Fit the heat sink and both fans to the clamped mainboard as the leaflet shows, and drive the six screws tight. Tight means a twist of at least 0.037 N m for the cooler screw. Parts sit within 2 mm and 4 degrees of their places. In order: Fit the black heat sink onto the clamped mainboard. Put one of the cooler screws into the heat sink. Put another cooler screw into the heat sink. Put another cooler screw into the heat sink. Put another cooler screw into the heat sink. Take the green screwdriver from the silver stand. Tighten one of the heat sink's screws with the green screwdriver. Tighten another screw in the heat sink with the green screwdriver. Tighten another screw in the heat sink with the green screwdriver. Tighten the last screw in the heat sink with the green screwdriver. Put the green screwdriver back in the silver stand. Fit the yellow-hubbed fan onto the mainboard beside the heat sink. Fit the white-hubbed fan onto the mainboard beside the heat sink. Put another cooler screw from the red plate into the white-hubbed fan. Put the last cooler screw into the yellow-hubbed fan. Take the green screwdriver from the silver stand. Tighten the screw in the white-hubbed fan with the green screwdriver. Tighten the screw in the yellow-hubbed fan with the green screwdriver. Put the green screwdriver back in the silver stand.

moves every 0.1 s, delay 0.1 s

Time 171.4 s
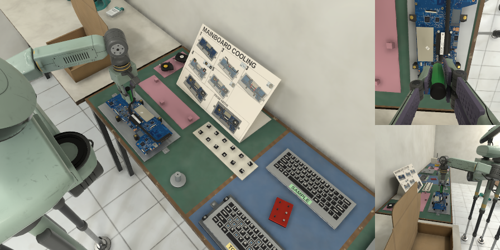C554 R446706435500600500445500417020e363653400

R500500500500439500500e500498499
R500500500500439500500e500501501
R500501500500438500500e500500500
R500500500500438500500e500502501
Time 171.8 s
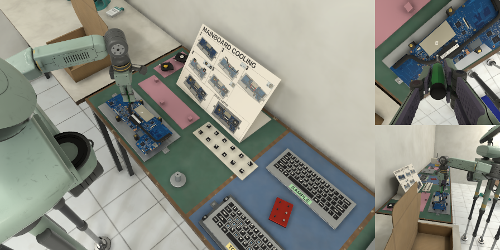C554 R446706435500600500527500404020e363652400

R500500500500438500500e500499499
R500500501500438500500e500502501
R500500501500439500500e501496499
R500500500500439500500e500500500
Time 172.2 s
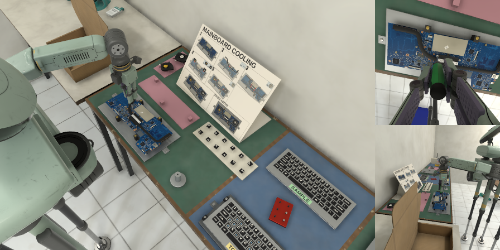C554 R446706435500600500591500458020e363652400

R500499500500438500500e500500500
R500500500500439500500e500501500
R500500500500438500500e501496499
R499500500500438500500e500503501
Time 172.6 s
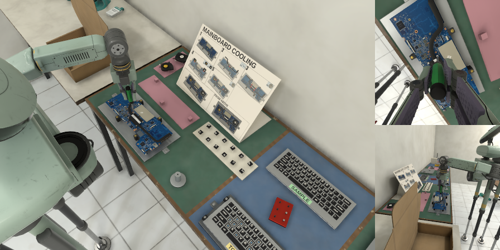C554 R446706435500600500591500542020e363652400

R499499500500439500500e500498499
R500500500500442500500e500495497
R500500500500463500500
R500500500500485500500
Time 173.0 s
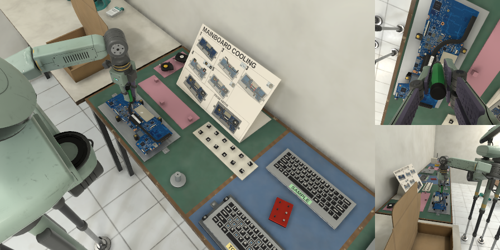C554 R446706435500600500531500595020e363651399

hold
R500500500
hold
R500503500
R500504500500504500500
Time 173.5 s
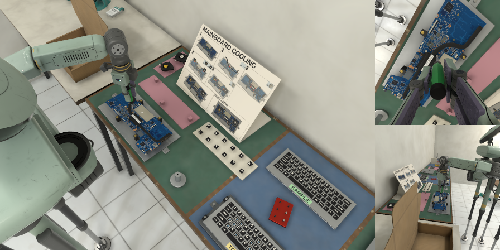C554 R446706435500600500526500597020e363650399

R500504500500523500500e498515507
R500501500500544500500e498524511
R500501500500557500500
R500501500500560500500
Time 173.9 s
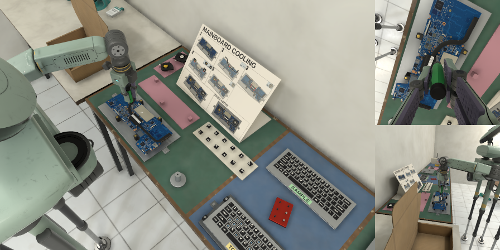C554 R446707435500600500561500579020e362658402

R500501500500560500500
R500501500499560500500e501506503
R500501500499559500500e501501501
R500501500500560500500e499497498
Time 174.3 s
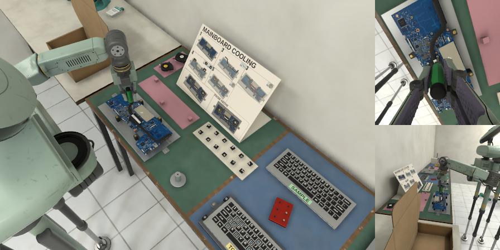C554 R446707435500600500600500507020e362662404

R500501500500559500500e500500500
R500501500500559500500e500497499
R500501500500560500500
R500501499500559500500e501499500
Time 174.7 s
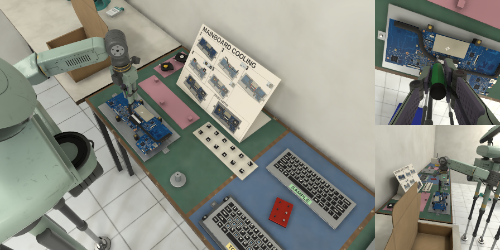C554 R446707435500600500573500431020e362663404

R501501499500560500500e501502501
R500501499500560500500e500495498
R500501500500560500500e500502501
R500501500500560500500e500497499
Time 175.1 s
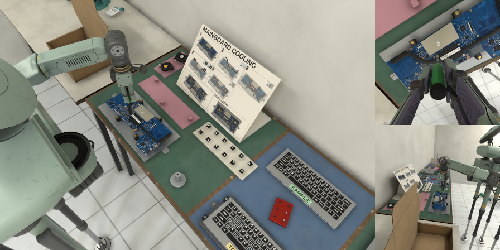C554 R446707435500600500497500400020e362662404

R500501500500560500500e501502501
R500501500500561500500e500498499
R500501500500560500500e500503501
R500501500500557500500e500502501
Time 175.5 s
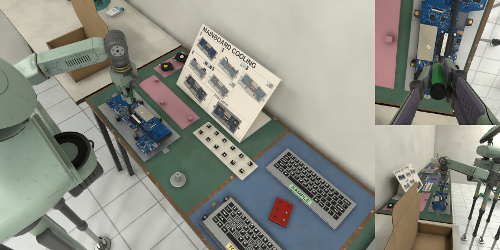C554 R446707435500600500424500435020e362662404

R500500500500478500500e501499500
hold
hold
hold
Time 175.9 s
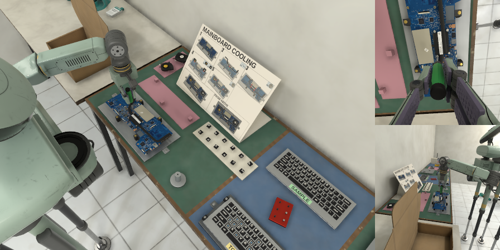C554 R446707435500600500428500430020e362662404

hold
R500496500500499500500
R500493500
R500491500
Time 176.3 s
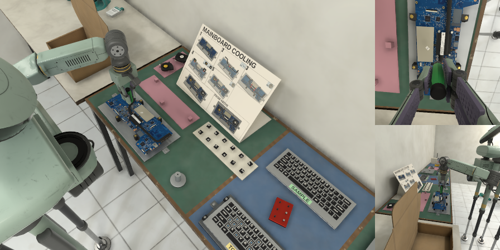C554 R446707435500600500430500428020e362661404

R500493499500496500500
R501498496500478500500
R502499493500457500500
R502500491500445500500
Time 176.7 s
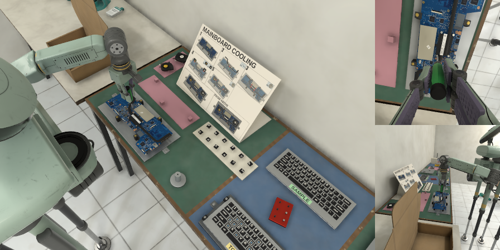C554 R446705433500600500455500411020e362657402

R502500491500443500500e500483491
R503500491500444500500e500490495
R503500491500443500500e500499500
R502500491500442500500e499499499
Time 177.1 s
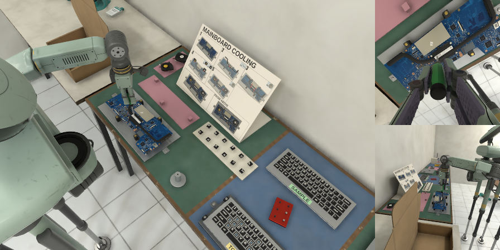C554 R447705430500600501532501405020e362652400

R502500490500443500500e499500499
R503500490500442500500e499501500
R503500491500442500500e500498499
R502500491499443500500e500500500
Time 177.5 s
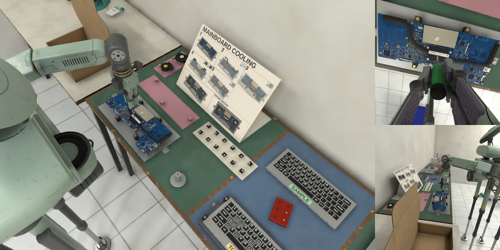C554 R448705426500600500591501458020e362651399

R502500491500442500500e500498499
R503500491500443500500e499499499
R503500491500442500500e500503502
R503500490500442500500e499500500
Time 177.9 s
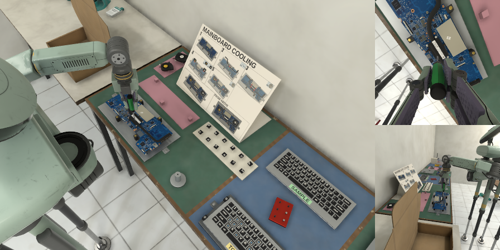C554 R449705422500600500593500536020e362651399

R502500491500442500500e500499500
R502502492500446500500e500492495
R502503493500453500500e500500500
R501502496500471500500e500504502
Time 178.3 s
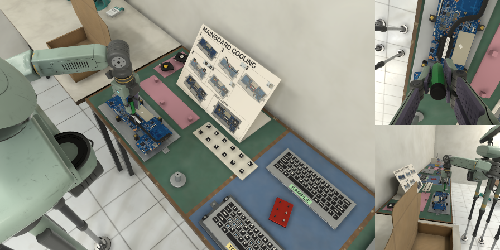C554 R450706419500600500544500590020e363650398

Re499506503
R500500500500498500500
hold
hold
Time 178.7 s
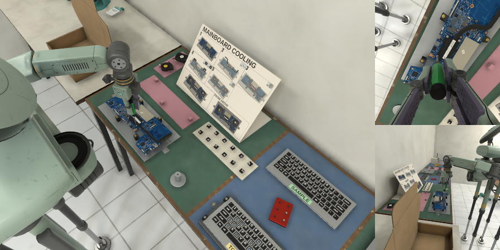C554 R451706418500600500534500594020e362651399

hold
R500502500
R500503500500504500500
R500503500500524500500
R500502500500547500500
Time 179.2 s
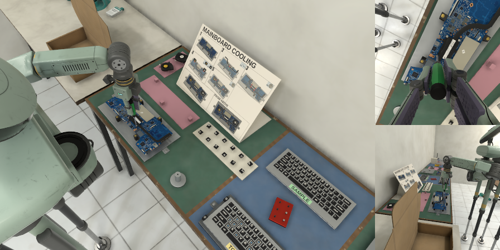C554 R450707418500600500546500589020e362653400

R500501500500560500500
R500501500500564500500e502520510
R501502500500564500500e501512506
R501502500500563500500e501503502
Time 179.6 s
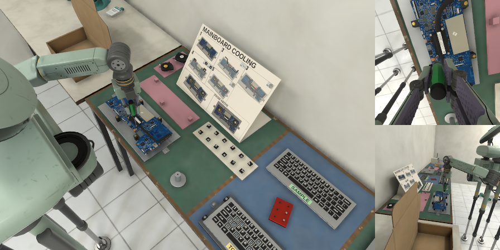C554 R451707418500600500598500522020e363662405

R500502500500562500500e500498499
R500502500500563500500e499504501
R500502500500564500500e499501500
R500502500500564500500e499497498
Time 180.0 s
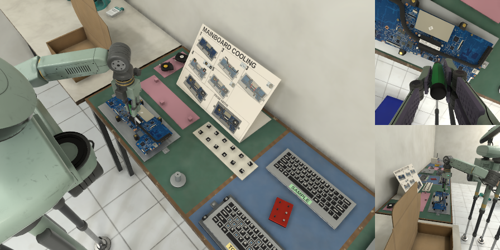C554 R451707418500600500579500438020e363662405

R500501500500563500500e498500499
R500501499500564500500e499499499
R500501500500564500500e500498499
R500501500500563500500e500501500
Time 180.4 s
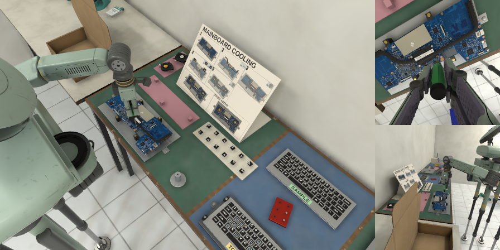C554 R451707418500600500501500400020e363661404

R500501500500563500500e500500500
R500501500500563500500e500504502
R499501500500562500500e499501500
R500501500500564500500e499499499
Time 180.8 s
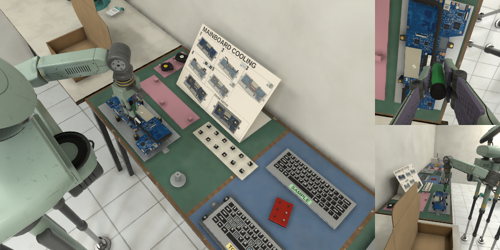C554 R451707418500600500423500436020e363662405

R500501500500563500500e501502501
R500501500500564500500e500500500
R500501500500564500500e499499499
R500501500500559500500e498497498
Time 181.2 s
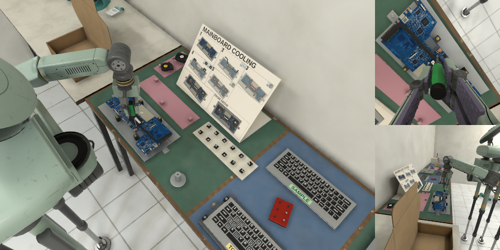C554 R450707418500600500402500519020e363662404

R500498500500536500500
R500496500500507500500
R500496500500475500500
R500498500500452500500
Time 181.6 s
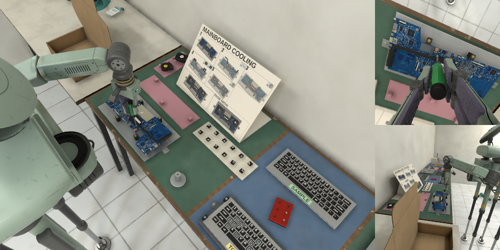C554 R450706418500600500406500535020e362659403

R500500500500442500500e499477488
R500500500500439500500e499480489
R501500500500440499500e500490494
R501500500500439500500e499500500
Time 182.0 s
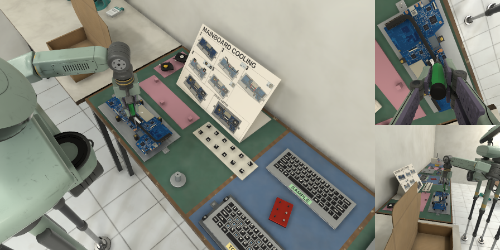C554 R451706418500600500411500454020e362651399

R500500500500439500500e500504502
R500500500500438500500e500500500
R500500500500439500500e500501500
R500500500500440500500e500498499
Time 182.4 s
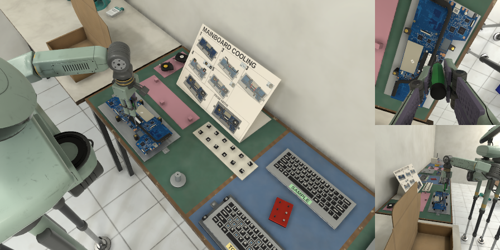C554 R451706418500600500477500403020e362652400

R500500501500439500500e500497498
R500499500500439500500e501501501
R500500500500439500500e500504502
R500500501500439500500e501499500
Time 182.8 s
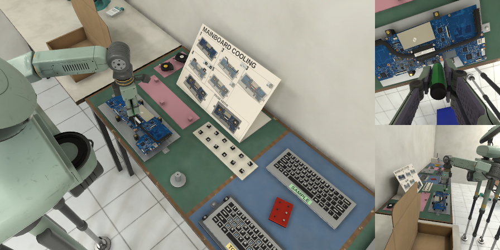C554 R451706418500600500558500419020e362652400

R500500500500438500500e501501501
R500500500500439500500e500504502
R500500500500438500500e501498499
R500500500500438500500e501497499
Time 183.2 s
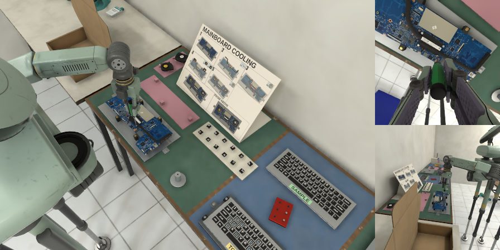C554 R451706418500600500600500493020e362652400

R500499500500440500500e500499500
R500500500500440500500e500499500
R499500500499438500500e501495497
R499500500500443500500e500500499
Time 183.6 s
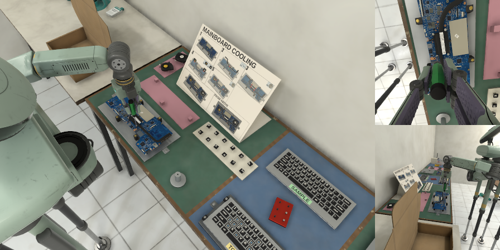C554 R451706418500600500571500570020e362651399

R500500500500462500500e500504502
R500500500500485500500
hold
hold
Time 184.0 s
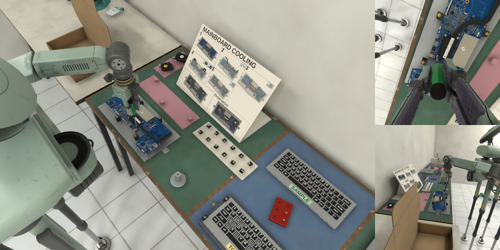C554 R450706418500600500544500590020e362652399

R500502500500500500500
R500505501500504500500
R500504500500524500500
R500502500500546500500
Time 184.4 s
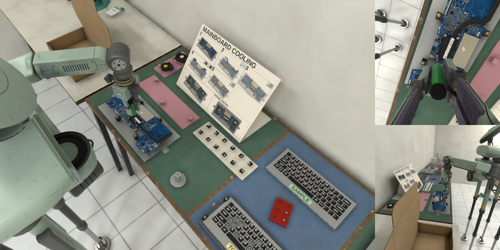C554 R450707418500600500555500584020e362654400

R501501500500558500500e503532517
R501501500500562500500e502520510
R501501500500563500500e501506503
R500501500500563500500e500500500
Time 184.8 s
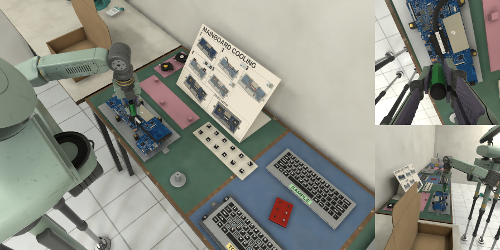C554 R451707418500600500599500515020e363662405

R500501500500563500500e499499499
R500501500500561500500e501504502
R500501500500562500500e500501500
R500501500500562500500e500502501
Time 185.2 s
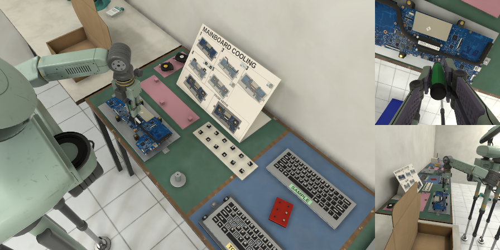C554 R451707418500600500574500433020e363662405

R500501500500561500500e499501500
R500501500500562500500e499496498
R500501500500563500500e499499499
R500501500500562500500e499499499
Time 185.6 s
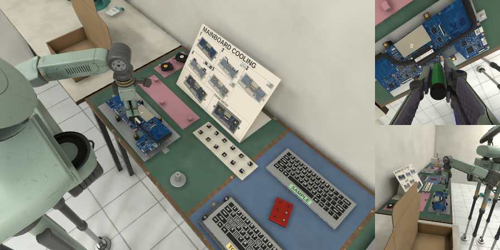C554 R451707418500600500497500400020e363662405

R500501500500562500500e499501500
R500501500500562500500e501502501
R499501500500562500500e500499499
R499501500500562500500e499500499
